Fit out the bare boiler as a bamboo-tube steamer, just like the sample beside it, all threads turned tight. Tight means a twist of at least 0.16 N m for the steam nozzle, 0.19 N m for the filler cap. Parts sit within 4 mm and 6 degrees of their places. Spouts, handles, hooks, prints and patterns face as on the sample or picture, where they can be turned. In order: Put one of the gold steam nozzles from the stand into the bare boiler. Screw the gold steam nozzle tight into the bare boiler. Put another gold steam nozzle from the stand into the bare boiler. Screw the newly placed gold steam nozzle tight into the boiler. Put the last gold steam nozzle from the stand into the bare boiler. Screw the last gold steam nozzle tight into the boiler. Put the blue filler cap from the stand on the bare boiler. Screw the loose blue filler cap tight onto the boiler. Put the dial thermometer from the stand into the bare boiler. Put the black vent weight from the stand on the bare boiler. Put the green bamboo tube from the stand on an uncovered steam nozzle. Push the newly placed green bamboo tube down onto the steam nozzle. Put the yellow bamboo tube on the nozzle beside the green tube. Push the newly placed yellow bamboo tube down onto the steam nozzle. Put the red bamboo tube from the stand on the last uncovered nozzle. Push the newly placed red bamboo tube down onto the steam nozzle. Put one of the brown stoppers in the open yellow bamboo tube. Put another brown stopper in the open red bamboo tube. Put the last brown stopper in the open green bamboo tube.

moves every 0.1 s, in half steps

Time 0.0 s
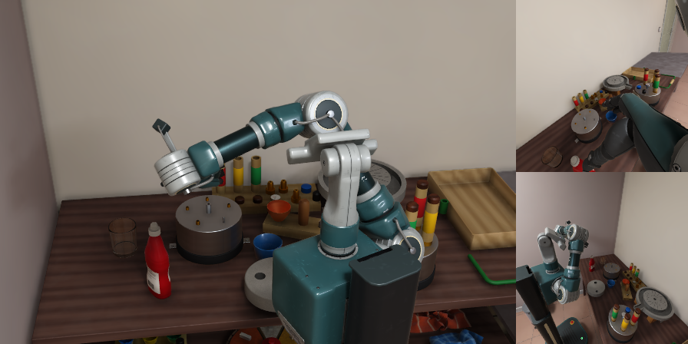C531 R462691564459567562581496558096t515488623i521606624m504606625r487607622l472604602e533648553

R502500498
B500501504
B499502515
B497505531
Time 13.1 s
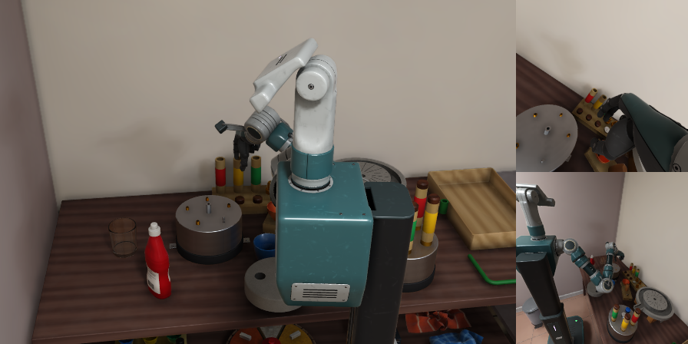C531 R494730648490599507486491599041t515519624i523574625m506575625r490540566l478539560e567726588

R574500507487526485500
R564496505489522487500
R542496502492514492500
R518498499
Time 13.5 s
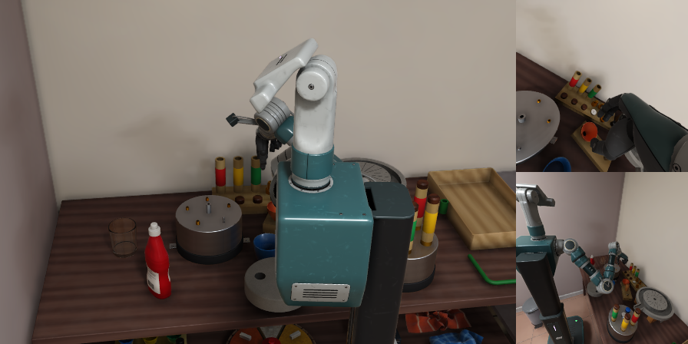C531 R508730649499600500501500600041t515519624i523574625m506575625r490540566l478539560e569725588

R502500498500502498500
hold
hold
hold
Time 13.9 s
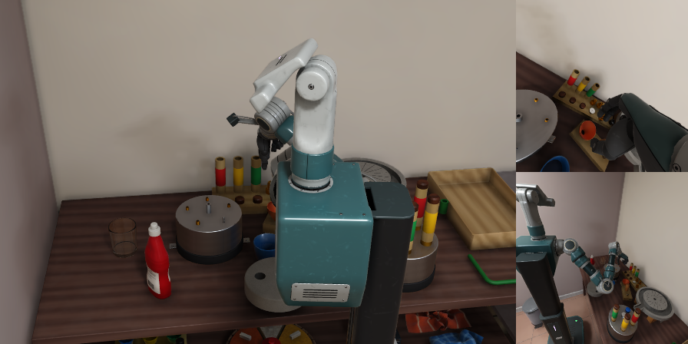C531 R508730649499600500502500600041t515519624i523574625m506575625r490540566l478539560e570724588

hold
R498498496
hold
R498498496
R498498496
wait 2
R500482504
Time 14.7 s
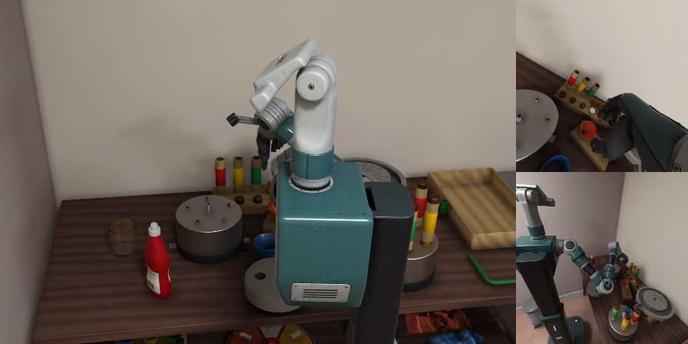C531 R508730648499600500501500600041t515519624i523574625m506575625r490540566l478539560e569724588

R503464516500498498500e495478524
R510458547500496498500e494470534
R519464575500494500500e492468534
R524472593500492500500
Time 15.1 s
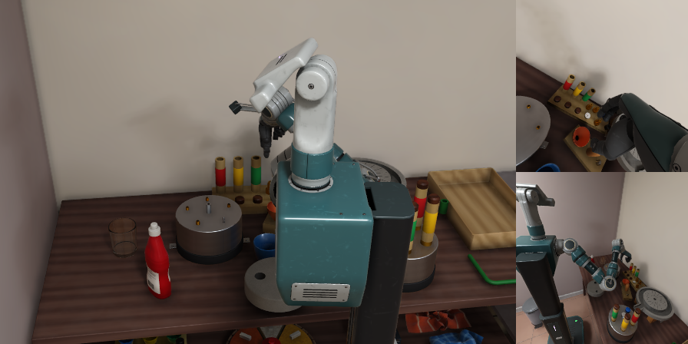C531 R510723657500600499499501600041t515519624i523574625m506575625r490540566l478539560e568720594

R523472597502492500500
R523474597502492498500
R523474597502492498500
R523476597502492498500
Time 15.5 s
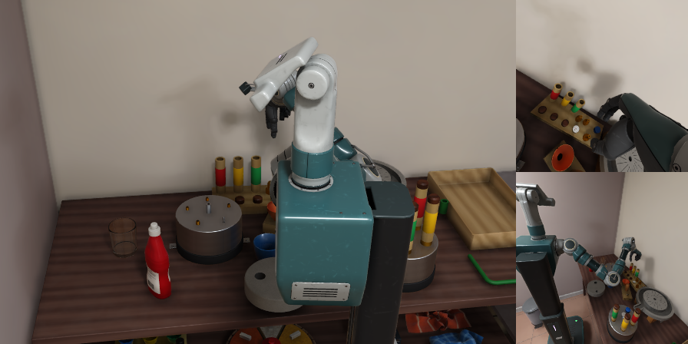C531 R515718677500600499493501600041t515519624i523574625m506575625r490540566l478539560e565713601

R523476597502492500500e478456541
R523474597502492500500
R524476595502492500500
R522492585502492498500
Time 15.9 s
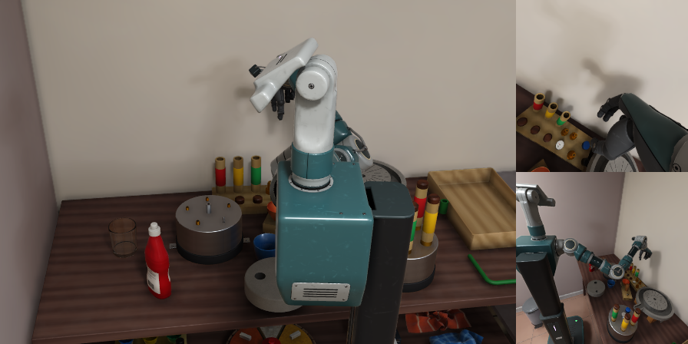C531 R520713697500600499487501599041t515519624i523574625m506575625r490540566l478539560e559704610

R519510571502494498500
R510526543
R503530516
R502522500
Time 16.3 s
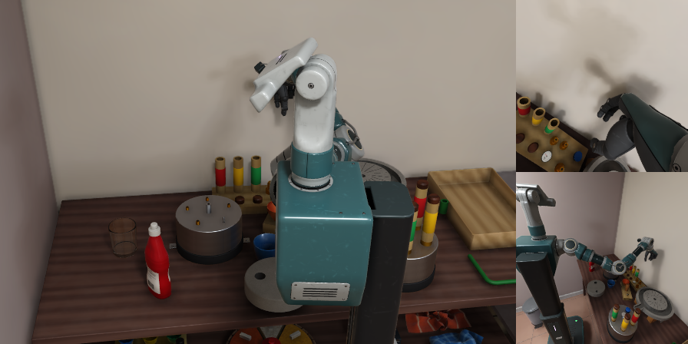C531 R523717707500600499484501599041t515519624i523574625m506575625r490540566l478539560e555701613

R500508496
R498500496502500500500
hold
hold
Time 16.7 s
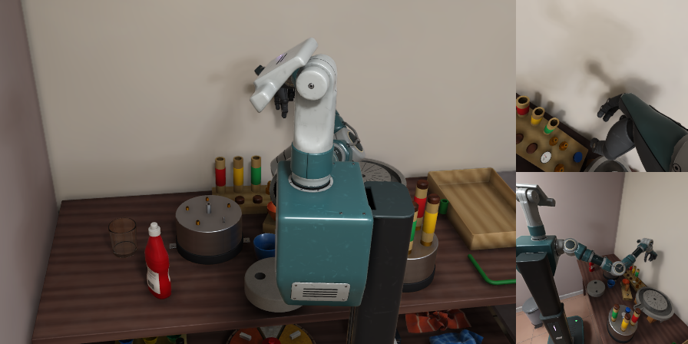C531 R523719707500600500484500599041t515519624i523574625m506575625r490540566l478539560e556702612

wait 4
R500524496
R502552496
R506586498e507528484
R508604498498500500500e505530482
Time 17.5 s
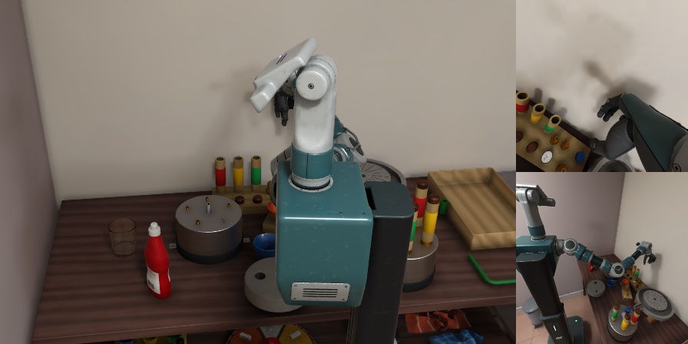C531 R523728707500600500484500599041t515519624i523574625m506575625r490540566l478539560e557705610

R508616496e501536482
R506618496e493538482
R506618496e489536483
R506616496
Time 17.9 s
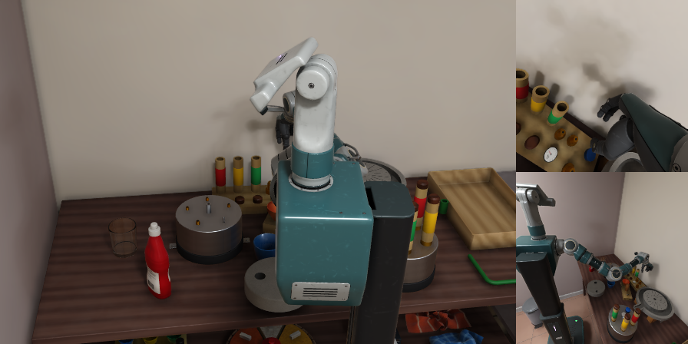C531 R525752707501600499484501599041t515519624i523574625m506575625r490540566l478539560e557713606

R506612496500500500500
R506602496
R504578498
R504556496500500500500
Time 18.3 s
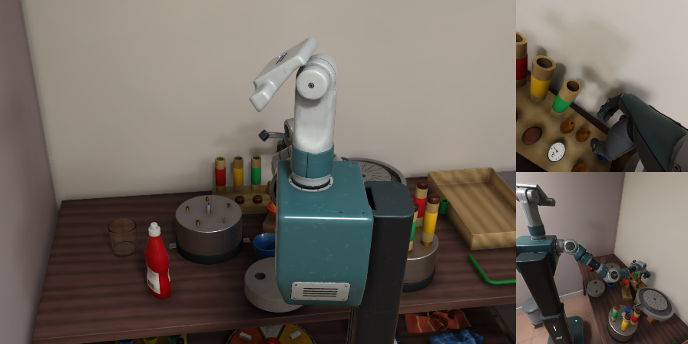C531 R526772707500600498484502599041t515519624i523574625m506575625r490540566l478539560e553719604

R502528496
hold
hold
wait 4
R498496496
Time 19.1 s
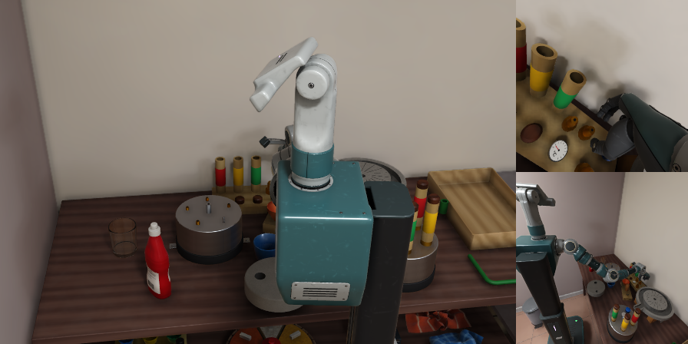C531 R526776707500600498484502599041t515519624i523574625m506575625r490540566l478539560e552719603

hold
hold
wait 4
R498516496
R496536494500502500500
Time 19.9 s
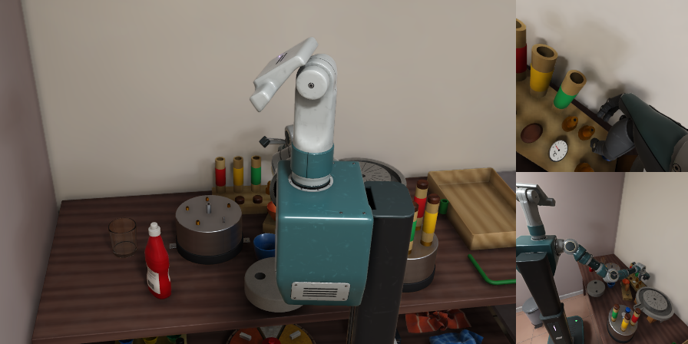C531 R526777706500600498484502599041t515519624i523574625m506575625r490540566l478539560e552720603

R496552494
R496550496
R498542496
R498528496t500503500i500498500m500498500
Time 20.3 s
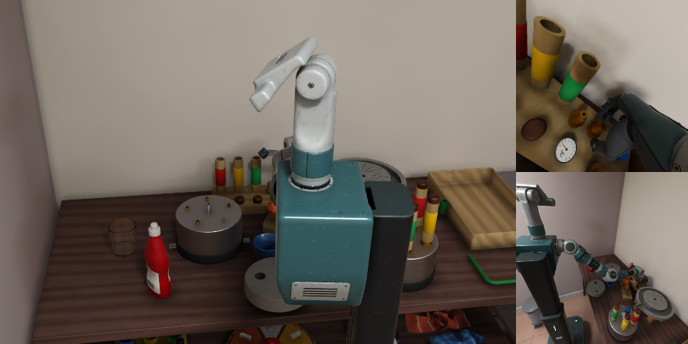C531 R526787706500600498485502599041t515519624i523574625m506575625r490540566l478539560e548722603

R500514496t500505500i500496500m500496500
R498504496500502502500
Rt500504500i500496500m500496500
Rt500503500i500496500m500496500
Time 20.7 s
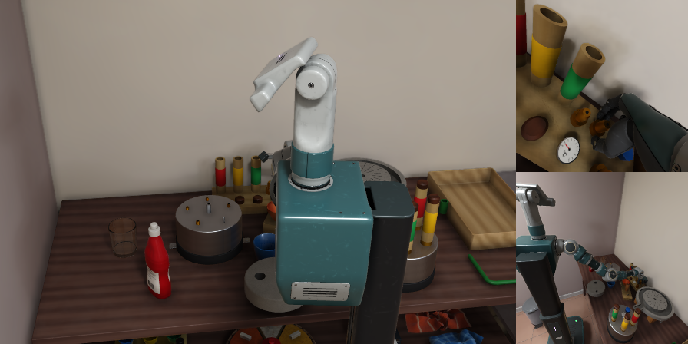C531 R526789706499600498486502599032t515524624i523570625m506571625r490540566l478539560e547722604

Rt500503500i500496500m500496500
Rt500503500i500496500m500496500
Rt500499500i500496500m500496500
Ri500501500m500496500
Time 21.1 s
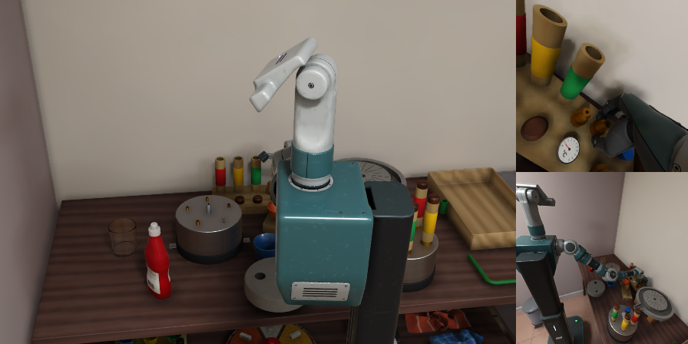C531 R526789706499600498486502599026t515525624i523567625m506566625r490540566l478539560e547722604

Rm500496500
Rm500496500
Rt501503500i500498500m501500500
Rt501508498i500495499m500499499r500500498l501500498
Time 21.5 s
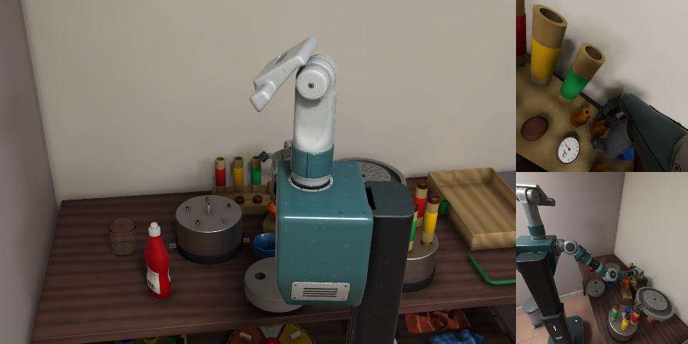C531 R526789706499600498486502599027t515524624i523568625m506563625r490540566l478539560e547722604

Rr500500497
Rt500507499m500498499l501500497
Rt500507499i499496499m500497499r500500497l501500497
R498484496500496500500t500508499i499495499m500496499r500500497
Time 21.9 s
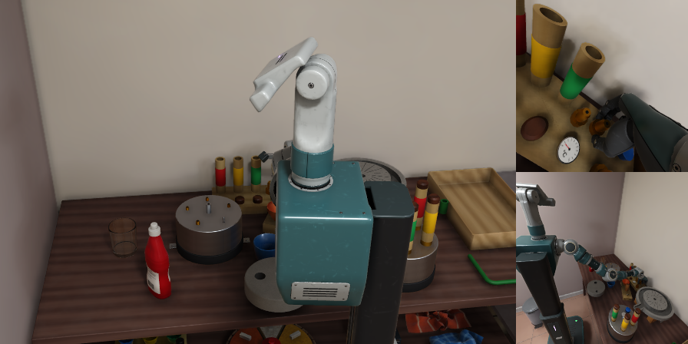C531 R526789706499600498486502599024t515526624i524566625m506563625r490540563l479539557e547722604

R498462496500488500500t500509498m500495498r500500497l501500498
R496436496500478498500i500494499r500500497l500500498
R492420492500468500500t501510498l500500498
R489414487500462500500t501511498r500501497l500500498
